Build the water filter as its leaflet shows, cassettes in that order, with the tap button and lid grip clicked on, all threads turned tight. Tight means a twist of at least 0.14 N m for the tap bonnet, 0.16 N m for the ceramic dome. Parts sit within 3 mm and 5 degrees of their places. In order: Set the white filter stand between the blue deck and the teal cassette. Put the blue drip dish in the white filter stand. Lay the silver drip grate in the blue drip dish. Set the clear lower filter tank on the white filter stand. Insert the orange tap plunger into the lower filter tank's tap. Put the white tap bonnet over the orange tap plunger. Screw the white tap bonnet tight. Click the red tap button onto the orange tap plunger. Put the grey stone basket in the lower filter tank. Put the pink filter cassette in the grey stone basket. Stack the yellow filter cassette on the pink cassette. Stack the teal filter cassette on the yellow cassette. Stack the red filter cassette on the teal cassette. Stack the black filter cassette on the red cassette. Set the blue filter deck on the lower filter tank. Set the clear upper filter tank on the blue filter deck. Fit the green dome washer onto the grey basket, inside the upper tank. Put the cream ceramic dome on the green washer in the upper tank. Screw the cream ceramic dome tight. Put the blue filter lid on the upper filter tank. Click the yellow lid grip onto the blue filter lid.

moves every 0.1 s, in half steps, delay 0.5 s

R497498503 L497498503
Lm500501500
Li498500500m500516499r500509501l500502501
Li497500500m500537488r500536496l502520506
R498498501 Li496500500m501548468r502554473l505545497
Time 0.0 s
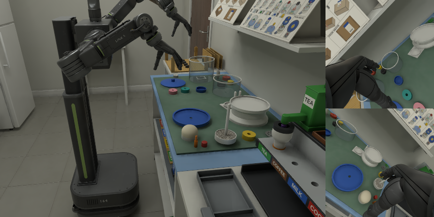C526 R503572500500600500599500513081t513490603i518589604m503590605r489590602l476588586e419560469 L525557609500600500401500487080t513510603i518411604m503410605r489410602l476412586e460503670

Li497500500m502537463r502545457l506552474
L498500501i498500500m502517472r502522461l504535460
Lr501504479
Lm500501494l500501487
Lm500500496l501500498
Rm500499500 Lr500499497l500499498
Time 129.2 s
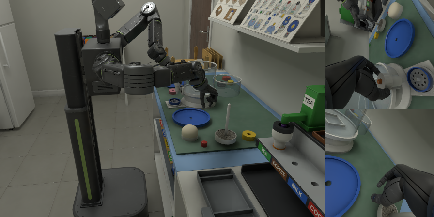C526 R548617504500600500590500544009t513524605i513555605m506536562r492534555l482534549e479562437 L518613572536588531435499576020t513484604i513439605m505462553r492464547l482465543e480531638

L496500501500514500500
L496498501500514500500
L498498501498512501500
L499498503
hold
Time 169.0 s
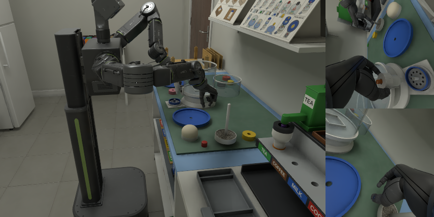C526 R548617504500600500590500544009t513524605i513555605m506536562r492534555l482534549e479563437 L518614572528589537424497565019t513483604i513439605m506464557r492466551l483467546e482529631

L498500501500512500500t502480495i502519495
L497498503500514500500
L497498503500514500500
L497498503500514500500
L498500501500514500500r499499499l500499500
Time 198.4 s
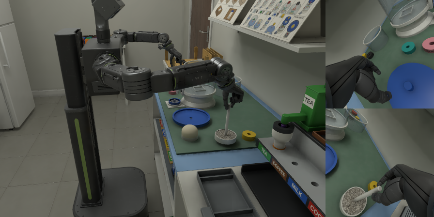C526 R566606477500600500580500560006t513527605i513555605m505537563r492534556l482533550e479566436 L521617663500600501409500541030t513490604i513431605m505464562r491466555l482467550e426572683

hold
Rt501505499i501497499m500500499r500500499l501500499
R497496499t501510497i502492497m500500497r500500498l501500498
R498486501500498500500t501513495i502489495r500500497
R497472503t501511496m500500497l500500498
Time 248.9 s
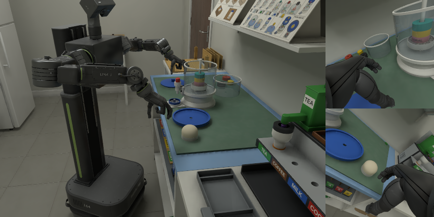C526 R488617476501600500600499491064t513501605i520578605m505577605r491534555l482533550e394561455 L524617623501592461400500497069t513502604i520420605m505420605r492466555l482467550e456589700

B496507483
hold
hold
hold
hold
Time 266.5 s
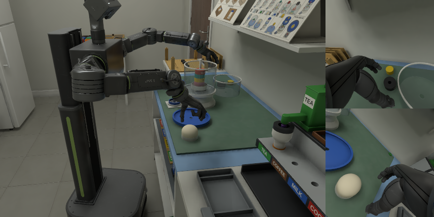C526 R528617471500600501598499521064t513501605i520578605m505577605r491534555l482533550e444562422 L581609641534588468432500427069t512502605i520420605m505420605r491466555l482467550e477568662

L545580517
L538568515
L531554511e538526461
L519534507
L509516503501500497500
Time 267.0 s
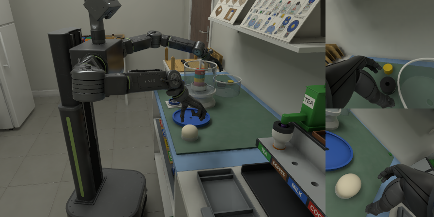C526 R528617471500600500598499521064t513501605i520578605m505577605r491534555l482533550e444562422 L590625644533589468432499427069t512502605i520420605m505420605r491466555l482467550e485573656

hold
hold
hold
L498516501
L498532501500498500500
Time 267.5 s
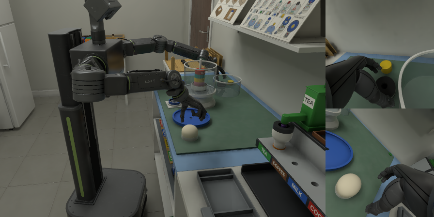C526 R528617471500600500598499521064t513501605i520578605m505577605r491534555l482533550e444562422 L596635646534588468432499427069t512502605i520420605m505420605r491466555l482467550e492578650

L497540499
L497538499t500497500i500503500m500503500
L496526499t500492500i500509500m500508500
L496516499t500488500i500513500m500512500
Lt500489500i500512500m500512500
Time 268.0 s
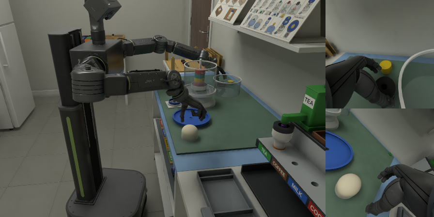C526 R528617471500600500598499521064t513501605i520578605m505577605r491534555l482533550e444562422 L596637647534588468432500427069t512502605i520420605m505420605r491466555l482467550e492579650

L498502501t500491500i499500500m500505500
Lt500498500i499501500m501500500
Lt500491500i499504500m500503499r500500499l500500499
Lt501485499i499509500m500507499r500500497l501500498
Lt501483498i500510499m500508498
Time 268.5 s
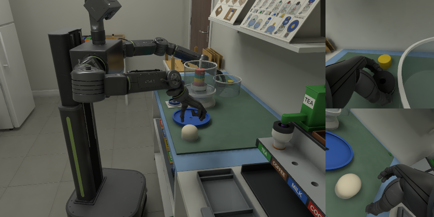C526 R528617471500600500598499521064t513501605i520578605m505577605r491534555l482533550e444562422 L596643646535588468432500426051t512493605i520430605m505430605r491466555l482467550e493581649

L497496499m500508498l501500498
L497478499t500483498i499510499r500500498l501500498
L496454499500502500500m500508499r500500498
L490424503500508500500r500500498l500500498
L481400506500514500500e473456534
L469380508499520498500r500500498l500500498e463448541
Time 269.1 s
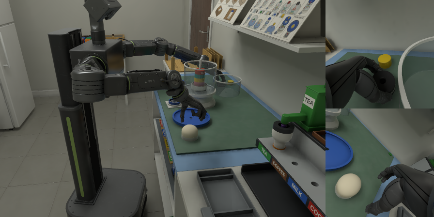C526 R528617471500600501598499521064t513501605i520578605m505577605r491534555l482533550e444562422 L596643647534588468432500426049t513492605i520430605m505431605r491466553l483467548e493581648

L457368503499522498500
L443368486500520500500
L435372466500514500500t502483498r500499498l500499499
L430384438500506500500
L430396417500500500500
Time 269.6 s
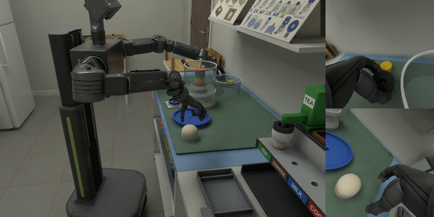C526 R528617471500600501598500521064t513501605i520578605m505577605r491534555l482533550e444562422 L594629647533588467428500430049t512492605i520430605m505431605r492466550l482467545e489575653

L433406399498500501500
L439412391498506501500e487470504
L444412388500516500500e497468497
L450412386501528502500e505466490
L453414383501538502500e507470489
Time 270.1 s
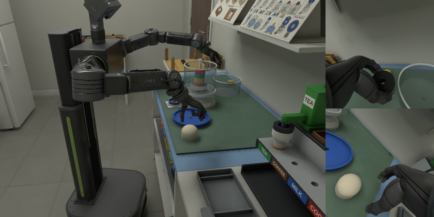C526 R528617471500600501598500521064t513501605i520578605m505577605r491534555l482533550e444562422 L583605640530588464423501436049t513492605i520430605m505431605r492465548l482466544e478567662

L452418381499544503500e510468486
L449424378498544501500
L442432376498540501500
L434446374500534500500
L428460378500524500500
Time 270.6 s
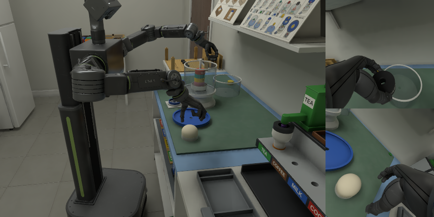C526 R528617471500600500598500521064t513501605i520578605m505577605r491534555l482533550e444562422 L572588619526588461416501445049t513492605i520430605m505431605r492465548l482466544e476561662

L427476387500516500500
L431488400e516474478
L441502420
L454510439
L470510463498500501500
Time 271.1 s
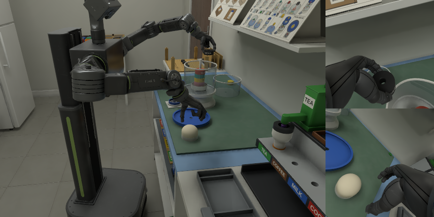C526 R528617471500600500598500521064t513501605i520578605m505577605r491534555l482533550e444562422 L560576595516588456405500468049t513492605i520430605m505431605r492465548l482466544e478556659

hold
L492502494
hold
hold
Lt500483498i500509499r500499499l500499499
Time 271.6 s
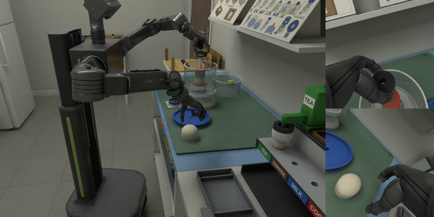C526 R528617471500600501598499521064t513501605i520578605m505577605r491534555l482533550e444562422 L549576580514588455404501471049t513492605i520430605m505431605r492465548l482466544e481553656

L498500501
L503506501503500501500
L504512501
L504516501
L500520500503500501500
L498526501
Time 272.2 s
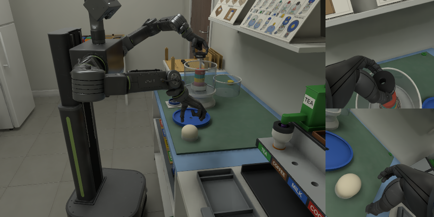C526 R528617471500600501598499521064t513501605i520578605m505577605r491534555l482533550e444562422 L549576579514588455404500471049t512492604i520431605m505431605r492465548l482466543e481553656

L496532501
L498542501
L498548501
L498552501
L498548501t502483499m499508499
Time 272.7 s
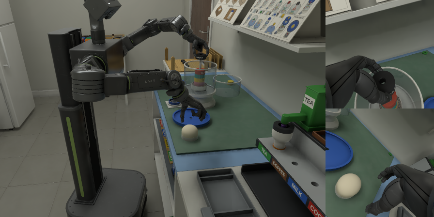C526 R528617471500600501598499521064t513501605i520578605m505577605r491534555l482533550e444562422 L549579579513589456404500471049t512492604i521431605m505431605r492464547l482465543e482554656

L498540501e501512504
L498530501e501506502
hold
hold
hold
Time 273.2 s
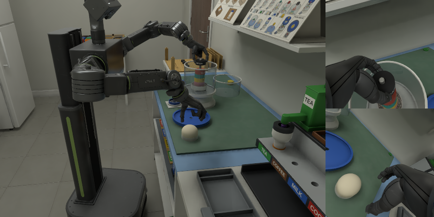C526 R528617471500600501598499521064t513501605i520578605m505577605r491534555l482533550e444562422 L549588579513589457404500471049t512492604i521431605m505431605r492464547l482465543e482557656

hold
Lt501487499i499506500m500505499
Lt500495500i500502500m500502500
L498496501t500501500i500499500m500499500
Li500499500m500499500
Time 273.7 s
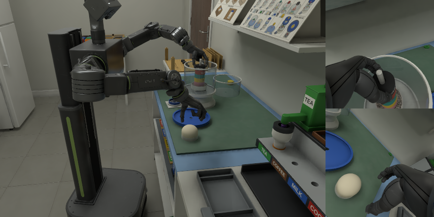C526 R528617471500600501598499521064t513501605i520578605m505577605r491534555l482533550e444562422 L549593579513589457404500471049t513493605i521431605m505431605r492464547l482465543e482558657

Lt500502500i500498500m500498500
Lt500502500i500498500m500498500
Lt500506500i500494500m500493500r500501501l500500501
Lt500505500r500502503
Lt500502500r500501505l500501503
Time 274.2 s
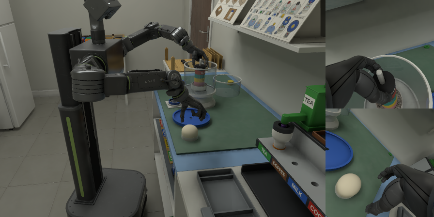C526 R528617471500600501598499521064t513501605i520578605m505577605r491534555l482533550e444562422 L550593579513589457404500471052t512494605i521429605m505429605r492464547l482465543e482558657

Li499498500r500501504l501503504
Lm501500500l501502505
Lr500500502
Rt500502500i500496500m500497500 L498496501r500500502
R500502508499492498500t500507500i500491500m500492500 L498478501l500500501
